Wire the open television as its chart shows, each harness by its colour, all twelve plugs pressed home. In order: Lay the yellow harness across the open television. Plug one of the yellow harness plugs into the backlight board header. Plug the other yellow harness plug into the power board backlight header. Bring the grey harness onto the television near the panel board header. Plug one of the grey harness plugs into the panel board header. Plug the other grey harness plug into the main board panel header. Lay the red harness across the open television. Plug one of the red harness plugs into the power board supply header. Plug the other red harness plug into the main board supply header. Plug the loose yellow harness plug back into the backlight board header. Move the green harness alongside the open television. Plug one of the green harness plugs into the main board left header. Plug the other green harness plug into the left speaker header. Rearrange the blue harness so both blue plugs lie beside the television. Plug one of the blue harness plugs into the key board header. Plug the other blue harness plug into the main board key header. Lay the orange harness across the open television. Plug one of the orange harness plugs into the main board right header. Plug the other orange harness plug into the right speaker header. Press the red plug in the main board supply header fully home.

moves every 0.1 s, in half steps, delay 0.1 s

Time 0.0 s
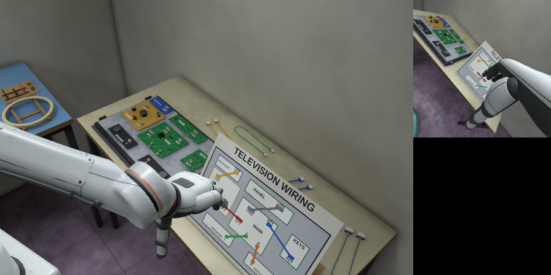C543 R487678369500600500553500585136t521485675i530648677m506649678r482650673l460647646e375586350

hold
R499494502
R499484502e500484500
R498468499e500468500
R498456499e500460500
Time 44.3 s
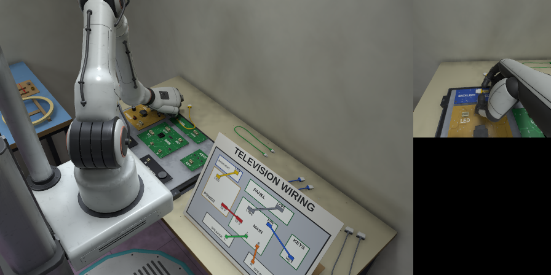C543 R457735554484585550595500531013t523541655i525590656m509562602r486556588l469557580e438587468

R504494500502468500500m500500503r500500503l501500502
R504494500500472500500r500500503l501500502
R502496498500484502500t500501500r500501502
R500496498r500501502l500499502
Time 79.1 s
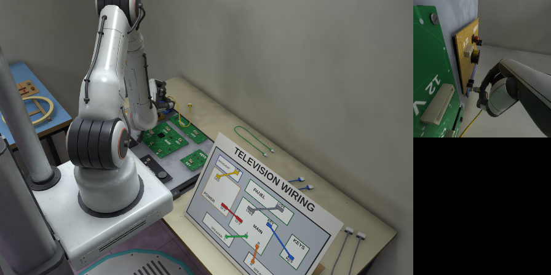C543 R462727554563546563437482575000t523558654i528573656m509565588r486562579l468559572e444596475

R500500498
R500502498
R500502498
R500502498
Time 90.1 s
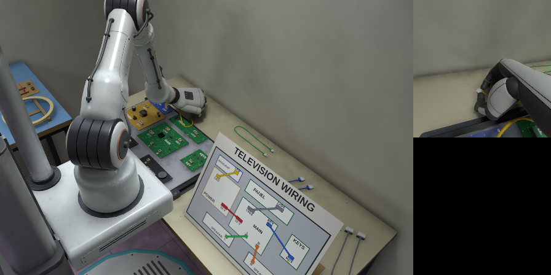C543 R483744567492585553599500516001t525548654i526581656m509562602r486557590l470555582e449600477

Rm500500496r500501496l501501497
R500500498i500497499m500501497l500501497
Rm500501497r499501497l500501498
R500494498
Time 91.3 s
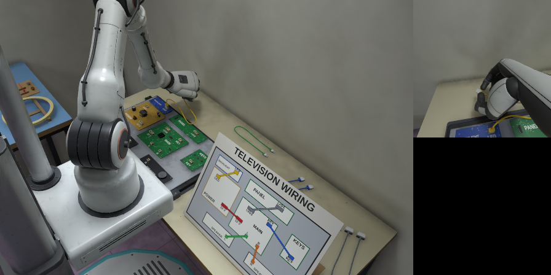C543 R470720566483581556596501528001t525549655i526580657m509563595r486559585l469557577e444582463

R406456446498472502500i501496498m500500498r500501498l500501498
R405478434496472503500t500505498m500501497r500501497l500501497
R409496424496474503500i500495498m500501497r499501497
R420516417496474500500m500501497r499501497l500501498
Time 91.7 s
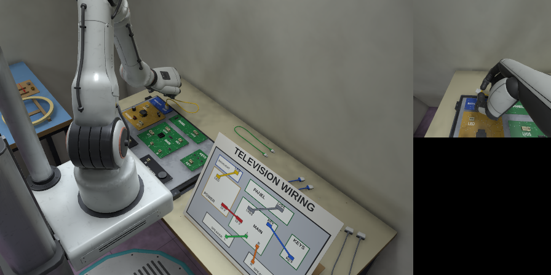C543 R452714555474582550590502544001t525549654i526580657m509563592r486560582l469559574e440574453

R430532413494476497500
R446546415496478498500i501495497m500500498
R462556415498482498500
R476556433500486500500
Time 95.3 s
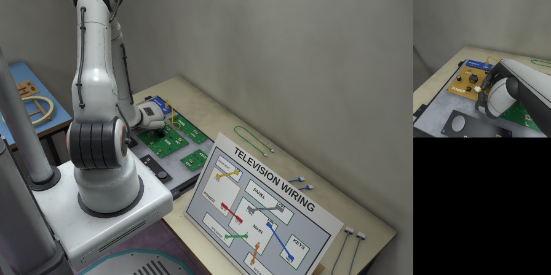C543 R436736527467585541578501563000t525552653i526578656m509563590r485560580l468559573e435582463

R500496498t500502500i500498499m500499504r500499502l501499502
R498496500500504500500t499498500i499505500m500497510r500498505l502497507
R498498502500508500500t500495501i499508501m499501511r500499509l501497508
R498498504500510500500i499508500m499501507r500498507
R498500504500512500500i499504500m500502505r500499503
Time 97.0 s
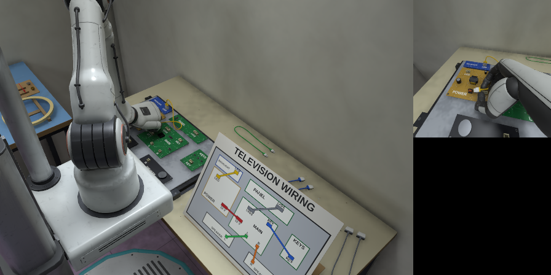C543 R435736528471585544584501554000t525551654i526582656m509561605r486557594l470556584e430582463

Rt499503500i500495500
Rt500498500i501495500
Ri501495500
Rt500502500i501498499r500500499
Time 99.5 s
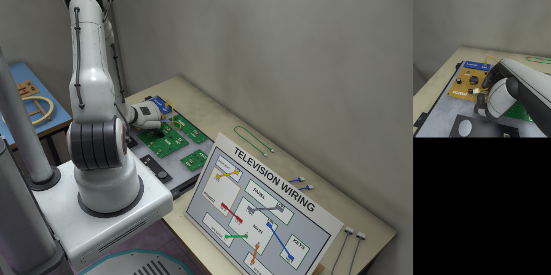C543 R435736529471585544584501554009t524544654i525589656m509562605r486557594l470555584e430582462

R494498503502480500500
R493500505500484500500
R493500505500492500500
R496500503
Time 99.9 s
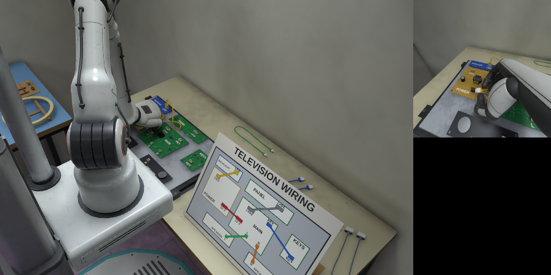C543 R433736530466585540576500565009t524544654i525589656m509562605r486557594l470555584e433582463

hold
Rt500502499i500498499m500500498r500501498l500500499
Ri500497499m500499495r500500496l501500496
Rt500503499r500500496
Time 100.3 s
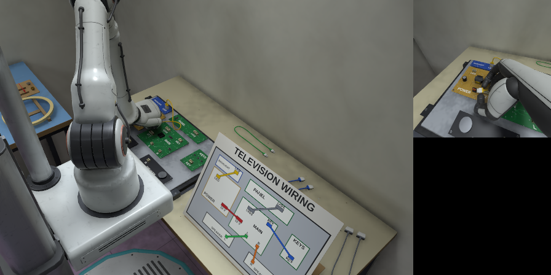C543 R432736530466585540576500565008t525545654i525588656m509561604r486557593l470555584e433582463

R500498500t500499501i500501501m500501503r500500502l500500502
Rm500500503r500500503l500500503
Rm500500503
R502498500m500501501l500500501
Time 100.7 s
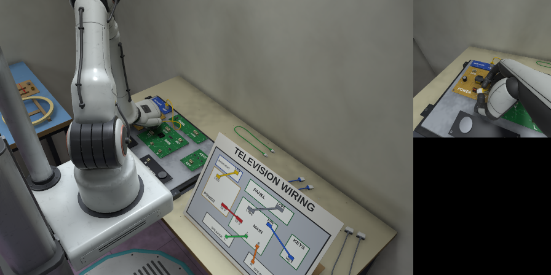C543 R432736530466585540576500565008t525546654i525588656m509561604r486557593l470555584e433582463

hold
hold
hold
Rt500505500i500495500
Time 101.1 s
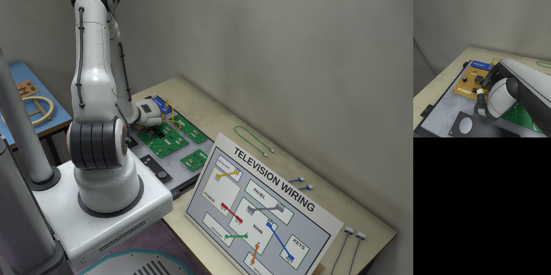C543 R432736531466585540576500565009t525545654i525588656m509562605r486557594l470555585e433582463

hold
R500498498t499500500
hold
Rt500501499i500498499l501500499
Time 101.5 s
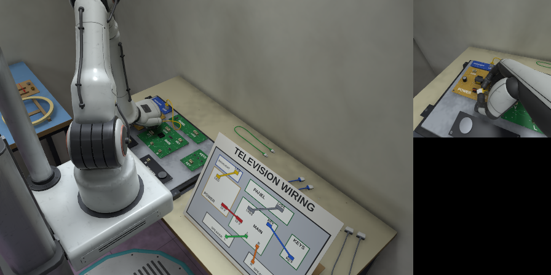C543 R432736531466585540576500565006t524546655i525585657m509562605r486557594l470555585e433582463

Rt501505498i501496498m500500496r500500496l501501497
Rl501501496
Rt500503499m500500495r500500496l501501496
Rt500502500i500498500m500500495r500500496l500501496
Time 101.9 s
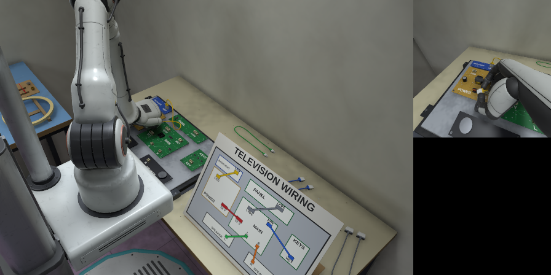C543 R432736531466585540576500565004t524548654i526584656m509562601r486557590l470556581e433582463

Rr500501496
Ri500498499m500500497l500501498
Rr499502498
hold
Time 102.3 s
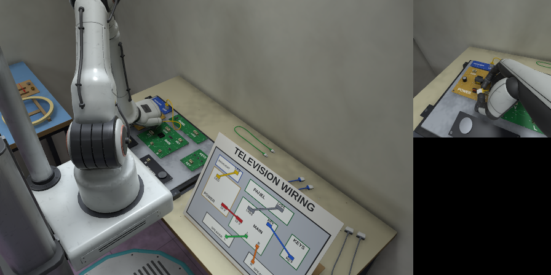C543 R432736530466585540576500565004t524548655i525584657m509562596r486558586l470557577e433582463

hold
R500496500i500497499
R500492500t501503499i501497499m500500498r500501498l500500499
R500488500t501504498i501496498m500501497r500501497l500501498
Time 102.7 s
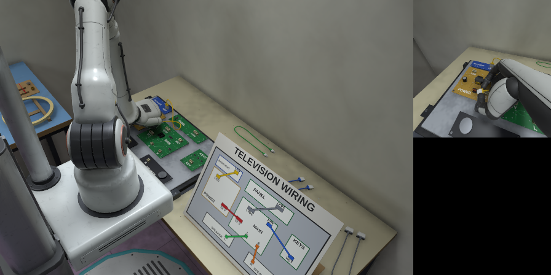C543 R432735531466585540576500565004t524547655i525583656m509562595r486559585l469558577e433582463

R500484500t501505498m500501496r500501497l500501497
R500482500r500501497
R500480498m500500498
R500478496l501500499
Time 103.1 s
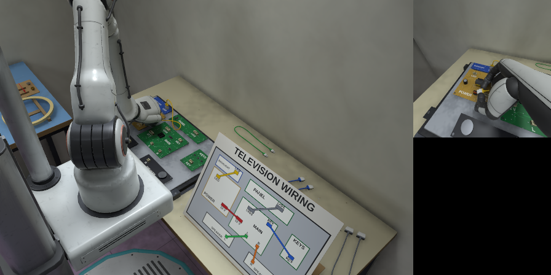C543 R432732531466585540576500565004t525548654i526583656m509563592r486560581l469559574e433579459

R500478498
R500486498
hold
hold
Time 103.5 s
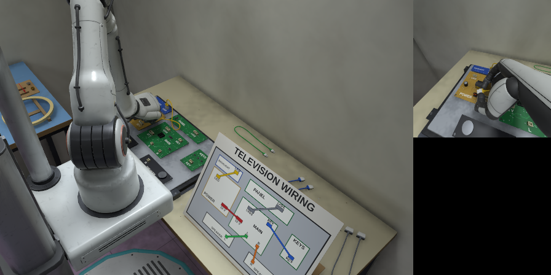C543 R432729531466585540576500565003t525548654i526583656m509563591r486560581l469559574e433576456

hold
hold
hold
R502500498
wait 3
R502492500t501506498i501494498
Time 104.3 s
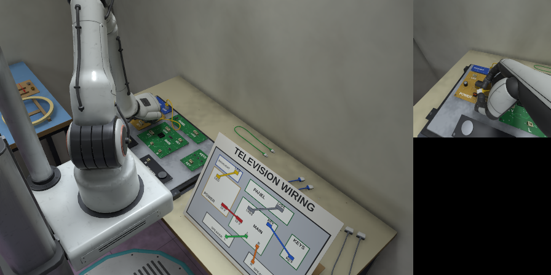C543 R432729531466585540576500565003t525548654i526583656m509563591r486560581l469559574e434577457

R501486504t501507497i501493497m500501499r499501499
R501484504l500501499
R501482504t500508497i501493497m500501498
R503480504i501492497r500501499
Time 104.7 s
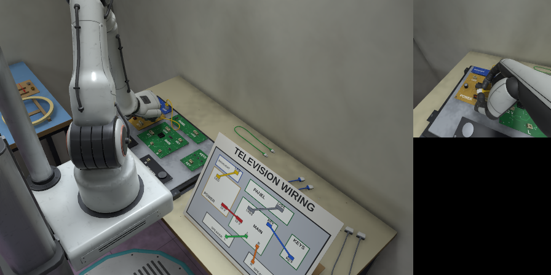C543 R432726532466585540576500565003t525548654i526582656m509564590r485560580l469560573e434575454

R503480504t500509497
R501482504
R501486504t501510496i502492496
Ri502491496
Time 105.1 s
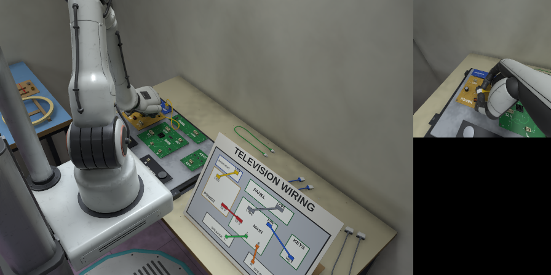C543 R433723533466585540576500565003t525549655i526582656m509564589r486561580l469560573e434573451

R500496500
R500498498
Rt500511495i501490495
R500500496t500510495i501491495
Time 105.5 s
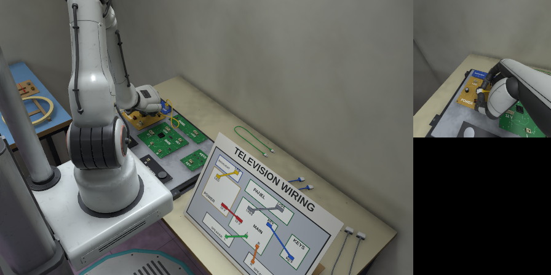C543 R433722533466585540576500565003t525549655i526582656m509564589r486561580l469560573e434572450

R505506489500506500500t500508496i501492496
R508516481500514500500t500507497i501494498
R511526475500518500500
R511530473500516500500t501506497i501495498
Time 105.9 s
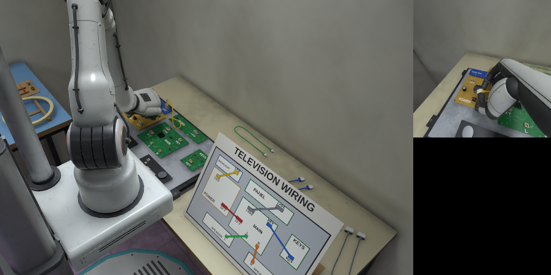C543 R435726530469585543581501558003t524549655i526582657m509564589r486561580l469560573e433574453

R509530475500514500500
R506528481500512498500
R503522490t500506497
R502516496
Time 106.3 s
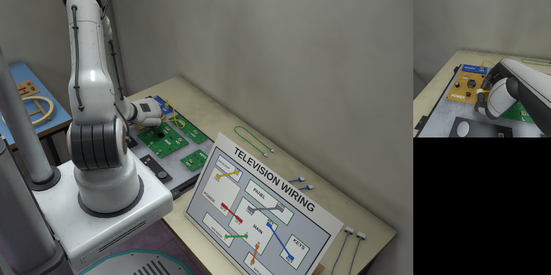C543 R436732527473585545586500551003t525549655i526582657m509564589r486561580l469560573e430579459

R502508498
Rt500506498
hold
hold
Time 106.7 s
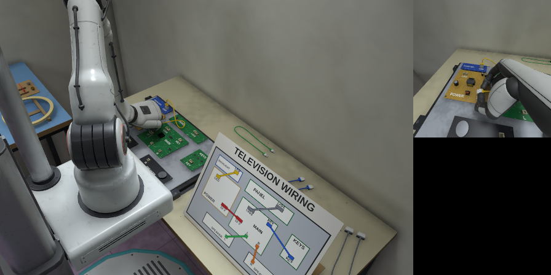C543 R436733527473585545586500551003t525548655i526582657m509564589r486561580l469560573e430580460

R500502498t500505498i501496498
R498504498t500504498
R498506498m500499501l501499500
R500506498500496500500i500497498m500499502r500500501l501499501
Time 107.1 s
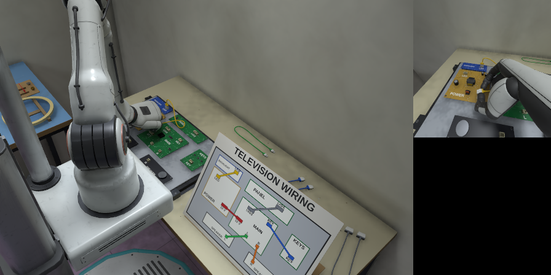C543 R436734527473585545586500551004t525548655i526582657m509564589r486561580l469560573e429580460

R502506500500490500500i500497499m500499503r500499502
R502506500502484502500t500504499r500499502l501499502
R500506498502482502500t500503499m500500502r500499502
R500506498500482500500m500500502l501499502
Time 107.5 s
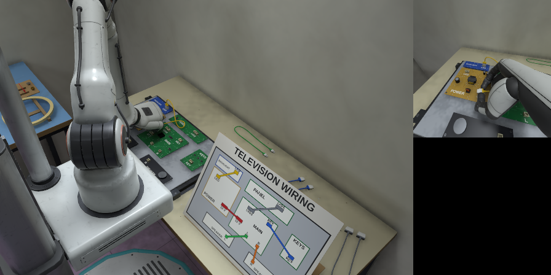C543 R436736527468585543580500560003t525549654i525583657m509563592r486560582l469558575e433582463

R500506498500486500500r500500501
R500506498500490502500m500500502r500500501
R500504498500494502500
hold
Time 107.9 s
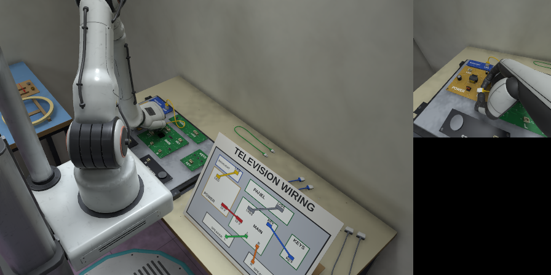C543 R436736527464585540575500566002t525549654i526582656m509563594r486559584l470558576e437582463

R499504496
hold
hold
R500504496500490500500
R500504496500480500500m500499501r500500501l500500501
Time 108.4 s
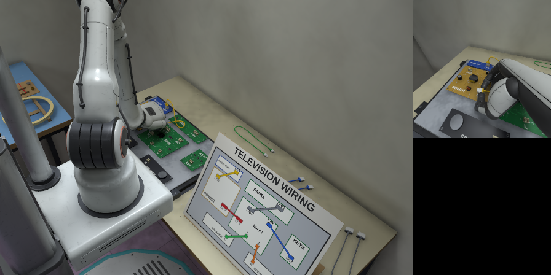C543 R436736527463585539573500569002t525549654i526582656m509563594r486559584l470558576e438582463

R500504496500478500500i500498499
R500504496498478500500
Rm500500501
R500504496500496502500
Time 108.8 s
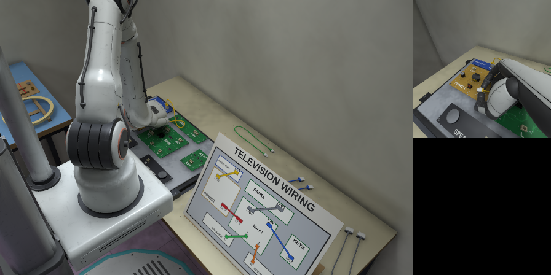C543 R436736526459585533563500578002t526549654i526583656m509562595r486559585l469557577e444582463

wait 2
R499504496500500500500i500497499r500499501l501500501
Rt499505498i501495498m500500499r499500500l501500500
Rt499506498i501493498m500501497r499501497l500501498
Rm500500496l500501497
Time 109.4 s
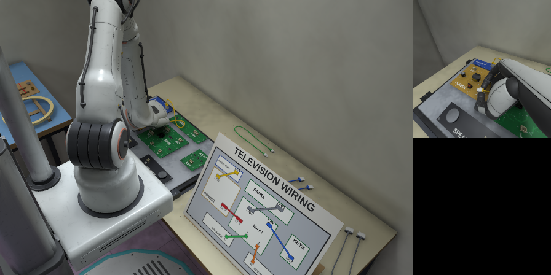C543 R436736526458585533562500578001t526550654i526582656m509562595r486559585l470557577e444582463

Rm500501496r500501496l500501497
R500504496m500501497r500501497l500501497
hold
hold
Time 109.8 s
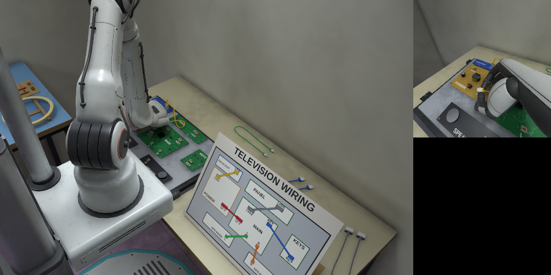C543 R436736526458585533562500578002t525550654i526582656m509563591r486560580l469559573e444582463

R500494498t500507497i501492497m500500499
R498482500t500511496i502489495l501500500
R495464509500496498500t501512495i502488494
R490450519499490492500
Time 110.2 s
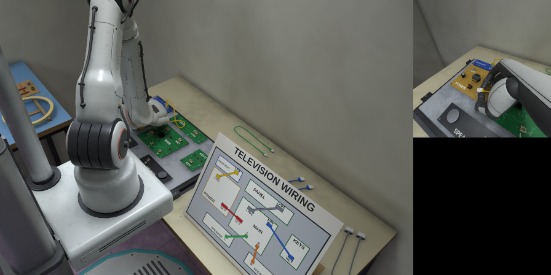C543 R436735526458585533562500578001t525550654i526582656m509564590r486561580l468559572e444581461

R480444532498478484500t501512495
R470440547499468476500
R469442553502462468500
R472448549505458462500
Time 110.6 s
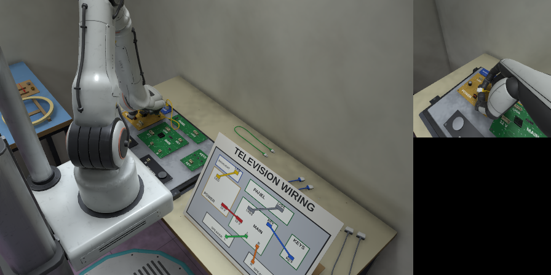C543 R431722535466591525546493589001t525550654i526582656m509564589r486561580l469559572e439571449

R479454542507460459500
R486460532509462457500
R491470523514466455500
R498476520516468454500
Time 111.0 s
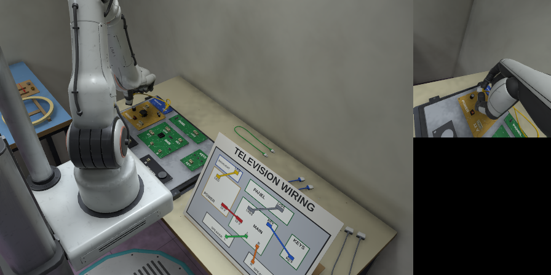C543 R428713544490597524513478597001t525550654i526582656m509564589r486561580l469559572e436569445

R500482518514470451500
R504486515514470451500
R506492513512472449500
R511498511513474447500
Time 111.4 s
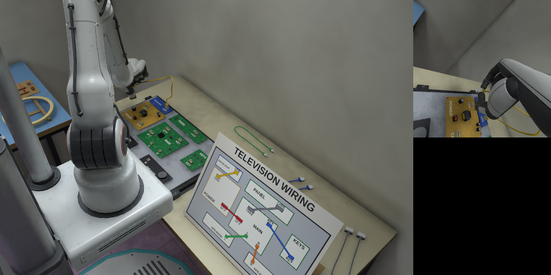C543 R430709548520592535480469593001t525550654i526582656m509564589r486561580l469559572e433569445

R513506512511476447500
R519514512507478444500
R522526517505478442500
R526536517503480444500
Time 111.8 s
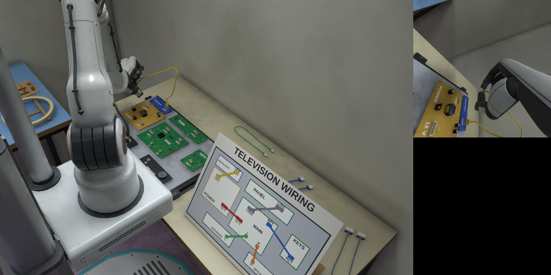C543 R434710552548575546452478585001t525550654i526582656m509564589r486561580l469559572e430574453

R526544515500484452500
R523546511497488459500
R515538506497492473500
R508524503500496488500
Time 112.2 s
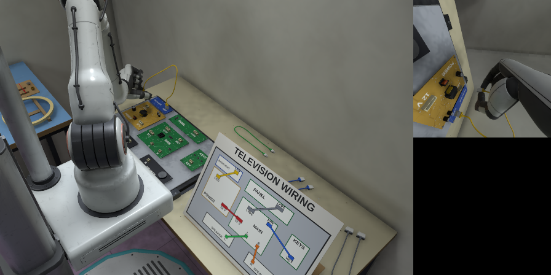C543 R440720556565555552438498579001t525550654i526582656m509564589r486561580l469559572e427584464

R504510500
R502502496500500500500
hold
R500498498
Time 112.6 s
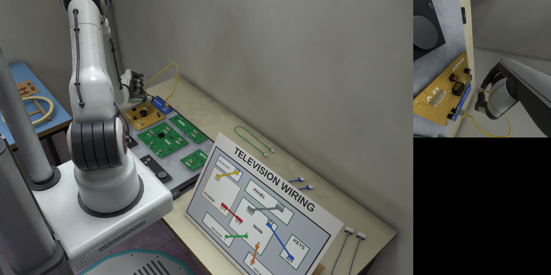C543 R441722556566553553438500578001t525550654i526582656m509564589r486561580l469559572e427585465

hold
R500500498502500500500
R500506498509498505500
R500514496515496508500
